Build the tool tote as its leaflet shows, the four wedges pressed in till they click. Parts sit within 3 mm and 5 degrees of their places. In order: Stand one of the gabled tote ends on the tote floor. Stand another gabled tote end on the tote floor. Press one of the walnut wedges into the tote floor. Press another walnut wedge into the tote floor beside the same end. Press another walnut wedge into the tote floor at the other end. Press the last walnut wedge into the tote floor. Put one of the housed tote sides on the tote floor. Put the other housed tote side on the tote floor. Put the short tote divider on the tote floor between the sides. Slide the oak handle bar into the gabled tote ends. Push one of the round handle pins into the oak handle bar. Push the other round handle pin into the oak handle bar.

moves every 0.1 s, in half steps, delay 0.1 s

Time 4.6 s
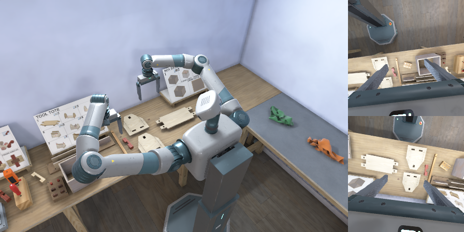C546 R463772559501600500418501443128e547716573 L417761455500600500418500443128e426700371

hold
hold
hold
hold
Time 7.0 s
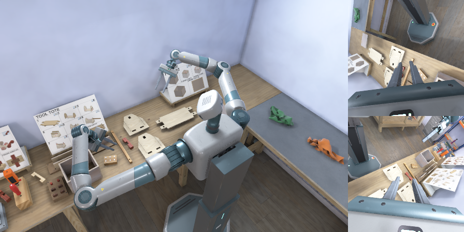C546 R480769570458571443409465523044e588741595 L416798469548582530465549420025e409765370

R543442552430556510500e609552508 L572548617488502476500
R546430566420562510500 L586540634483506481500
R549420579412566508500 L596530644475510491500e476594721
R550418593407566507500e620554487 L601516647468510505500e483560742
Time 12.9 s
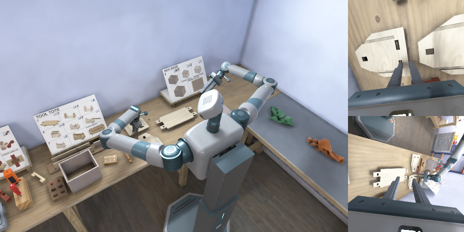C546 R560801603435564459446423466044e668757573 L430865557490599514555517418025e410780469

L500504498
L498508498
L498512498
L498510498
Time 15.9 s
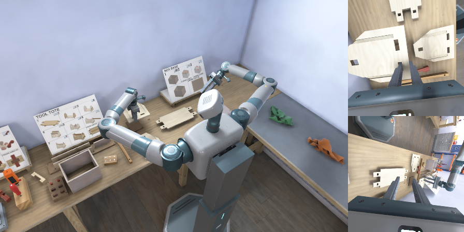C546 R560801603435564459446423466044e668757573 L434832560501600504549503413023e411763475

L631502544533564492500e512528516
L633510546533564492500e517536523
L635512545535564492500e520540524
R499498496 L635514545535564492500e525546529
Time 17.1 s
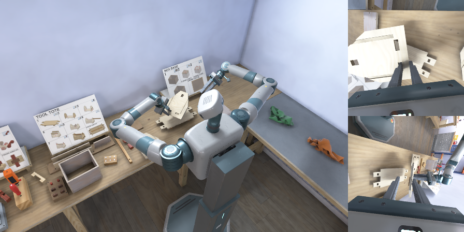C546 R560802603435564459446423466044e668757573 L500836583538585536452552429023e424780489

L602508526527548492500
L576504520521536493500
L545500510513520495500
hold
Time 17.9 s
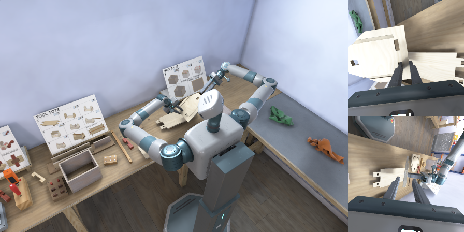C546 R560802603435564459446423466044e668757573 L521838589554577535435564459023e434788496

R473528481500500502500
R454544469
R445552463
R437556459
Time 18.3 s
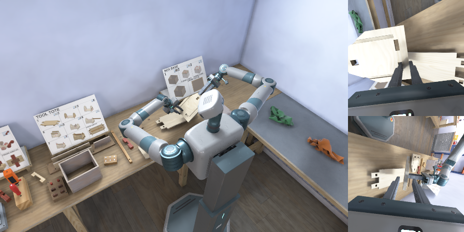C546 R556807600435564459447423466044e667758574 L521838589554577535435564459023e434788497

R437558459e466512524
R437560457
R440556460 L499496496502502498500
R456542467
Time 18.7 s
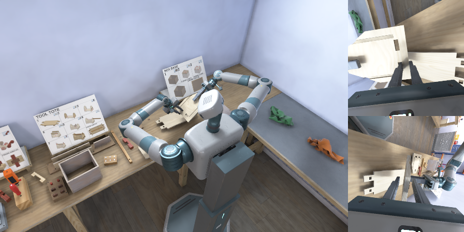C546 R545817594435564459447423466044e662760577 L521838589554577535435564459023e434788497

R473524480
L501496496500500498500
R496502493502500500460
R499498494502500500460
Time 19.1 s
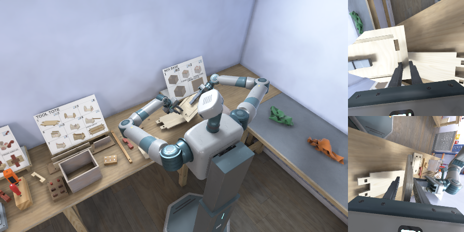C546 R541821591435564459447423466044e659762579 L521838589554576535435564460023e434788496

R499498496502500500460
hold
hold
hold
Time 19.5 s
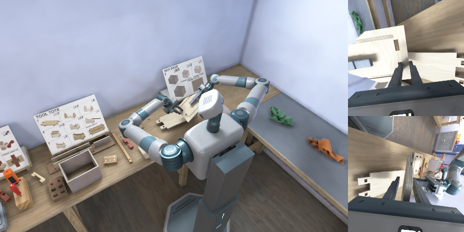C546 R540821591435564459446423465032e659762579 L521838589554577535435564459023e434788497

R499498496500500500483
hold
L500498498500500500510
L500498498500500500503
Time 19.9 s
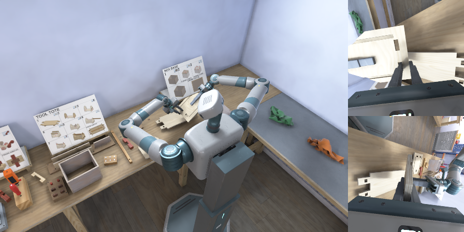C546 R541821591435564459446423465012e659762579 L520838589554577535435564459032e434788496

hold
hold
L499496496
L494490493
L489482488
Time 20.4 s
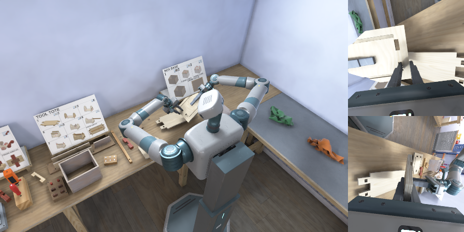C546 R541822591435564460446423465012e659762580 L521838589554577535435564459026e434788497

L484474485
R502498502502500498500 L482472484
R510500526512500481500 L485474487
R521504557523500464500 L487478489
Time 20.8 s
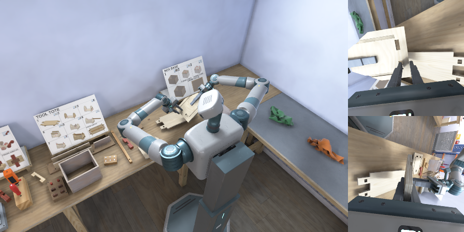C546 R541822591435564459446423465012e659762580 L518835587554577535435564459026e432786495

R530506579533502447500 L490482490
R535506591536502443500 L488488494500500498474
R538504594538502440500e426450537 L493504514
R540504595538502440500e420446537 L496522538
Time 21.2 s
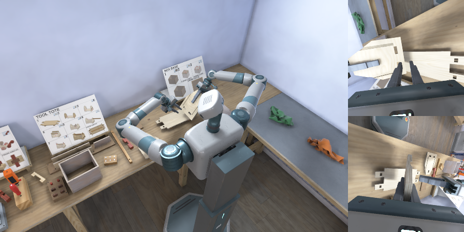C546 R545823602453583470430444455012e652757584 L517832586554577535435564459017e430785494

R540508595538502440500e412452536 L502538555
R539518592538502442500 L504544563
R531532573532500452500 L504546563
R520546553525500464500 L504546563
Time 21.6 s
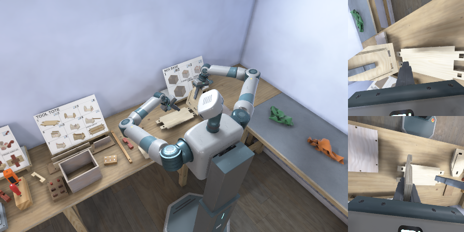C546 R551826617483598489417480448012e640750589 L516837594555576534436565459000e435787498

R511558528 L502546563
R502566510508500490500 L502544563
R498568500 L504546563500500500500
R497566495e481524506 L507546558
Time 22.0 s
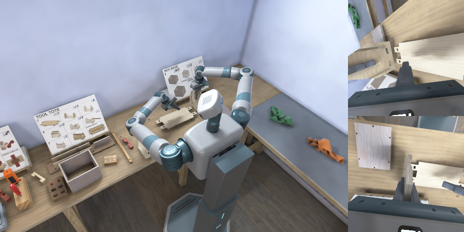C546 R554835625499600500415499447012e632751592 L517845605555576534436565459000e445791504

R497552495500500500500 L507542548
R497536495 L508536533
R497518495 L511532520
L513528513
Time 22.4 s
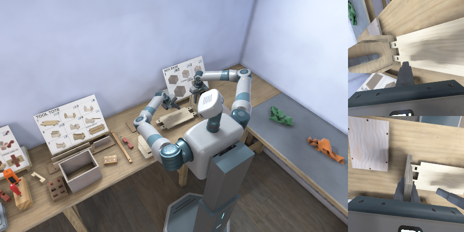C546 R553845625500600500415500447012e629754593 L518853615556576533436565459000e457794510

L515528511
L517528511
L516530509
L518528506
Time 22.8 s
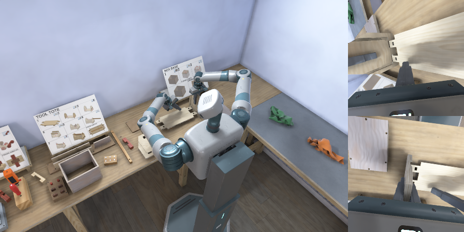C546 R553846624500600500415500447012e629755593 L521859617555576533436565459000e463796512

L511520504
hold
hold
hold
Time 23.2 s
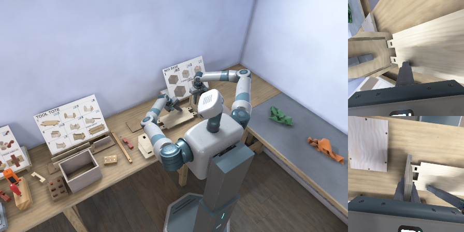C546 R553846624500600500415500447012e629755593 L523862618555576534436565459000e466797513

hold
hold
L499496496
L499494496
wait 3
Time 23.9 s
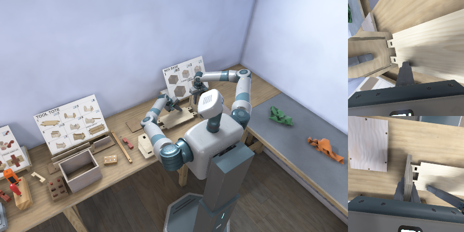C546 R553846624500600500415500447012e629755593 L523862618555576534436565459000e466797513

R497496497 L499500496
R493496495 L499502496
R490496494 L499504496
R490496494 L499504496
R492498494
R494498493
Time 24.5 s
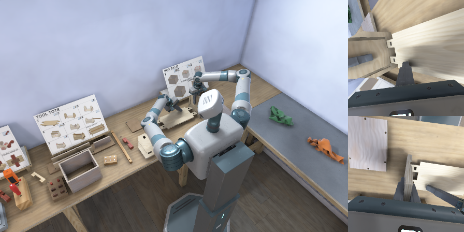C546 R552846624500600500415500447012e628755593 L523863618555576534436565459000e466798513

R495498495
R493498497
R497498495
R498498492
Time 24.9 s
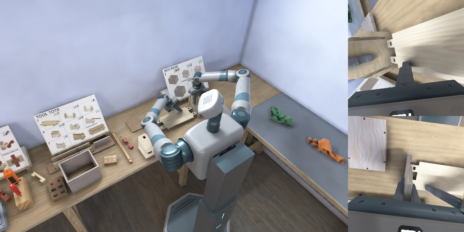C546 R551846623500600500415500447012e627755593 L523863618555576534436565459000e466798513

R498498492
R494498493
hold
hold
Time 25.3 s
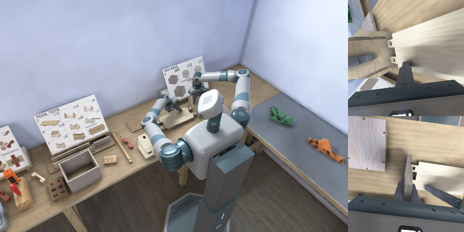C546 R551846623500600500415500447012e627755593 L523863618555576534436565459000e466798513

hold
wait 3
R500500500
hold
hold
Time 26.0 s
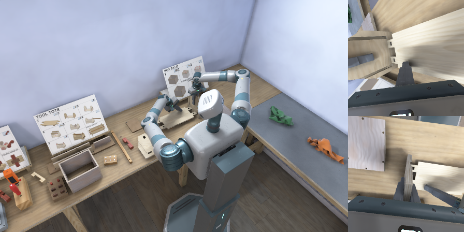C546 R550846623500600500415500447012e627755593 L523863618555576534436565459000e466798513

hold
R492500494
R483500487
R476500483
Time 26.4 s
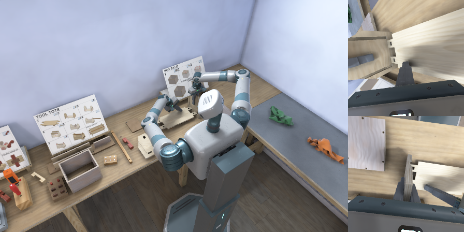C546 R550846623500600500415500447012e627755593 L523863618555576534436565459000e467798513

R473500480
R473500480
R473500480
R473500480
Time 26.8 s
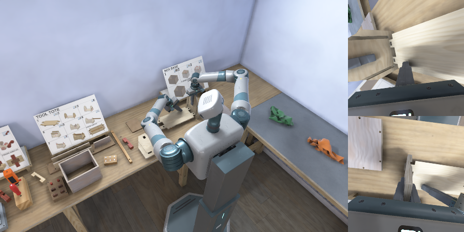C546 R547846621501600500415501447012e624755594 L523863618555576534436565459000e466798513

R473500481
R476500483
R480500486
R487500489
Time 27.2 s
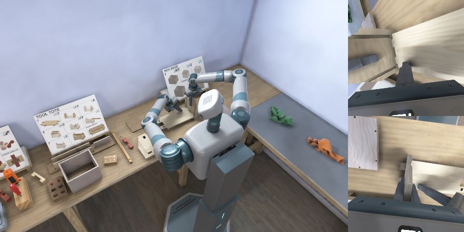C546 R543846618501600500415501447012e621755595 L523863618555576534436565459000e467798513

R492500494500500502524
R497500495
hold
hold
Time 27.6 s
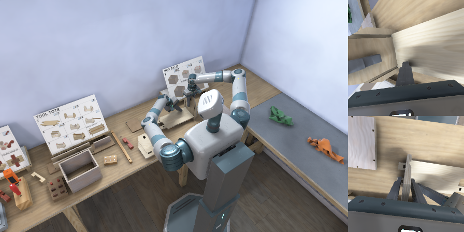C546 R541846617500600500415501447036e620755595 L523863618555576534436565459000e467798513

R500488498 L499496494
R500448498e500474500 L494466493e484478504
R500402498e503450497 L489430488
R499364496 L476398477
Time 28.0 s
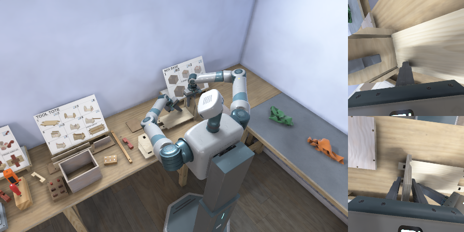C546 R541845617500600500415500447036e621755595 L523862618555576534436565459000e466797513

R501348494 L462392457502500500540
R500346492 L437406432502500498540
R494356483500494498489 L417422412501502496537e382480430
R472394449502474498500 L401438397501502496500e373484412
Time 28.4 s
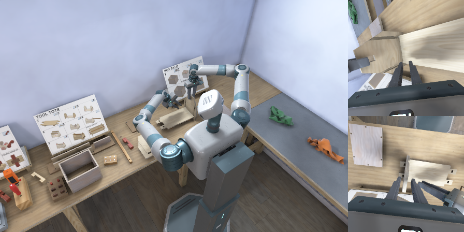C546 R541819617499600501415500447036e623741593 L515844611555576535436565459044e446790506

R448438407504454499500 L393444391503502495500
R432482372506438499500e446480506 L392448387503502495500
R425504357508430498500e436488508 L392450387
R422516354508426500500e418492508 L393450389501502494500
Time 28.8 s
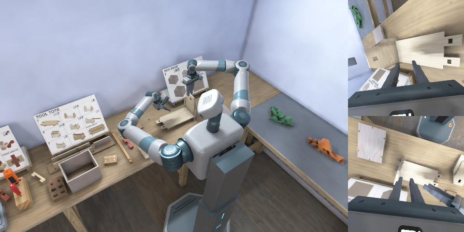C546 R535808606500600503428501431025e620737593 L500836597556575536437567460044e430788493

R421520352508426500500e405496507 L393450389501500494500
R421522352506426501500e397498505 L393452389503500493500
R419522350506426501500e381498500 L393450389
R419524350506428501500 L392450387503502495500
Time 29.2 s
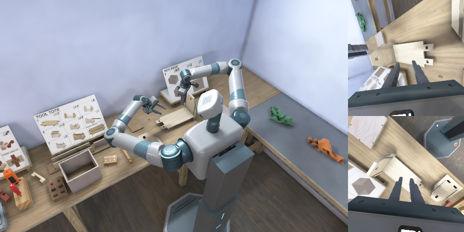C546 R520812579498600508467507406025e601735595 L480827577558572537439569461044e411785469

R419528352508430500500 L393450389
R420534354508434498500 L393452389501502496500
R418538357508436498500 L393452389501502496500
R419546358506440499500e344520462 L393450389503502495500e465476381
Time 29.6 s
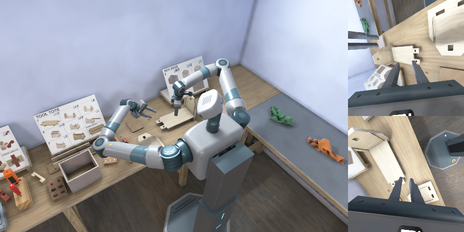C546 R508816558495599511502511401025e584735593 L465820561559571538440571462044e404783453

R418552363506444499500e343526451 L393450389503502495500e471472381
R419558367506450499500e345532441 L393448391503500495500e477468388
R422566372506454499500e349544432 L395448390501500496500
R428580383506460499500e366556432 L396450392501500496500
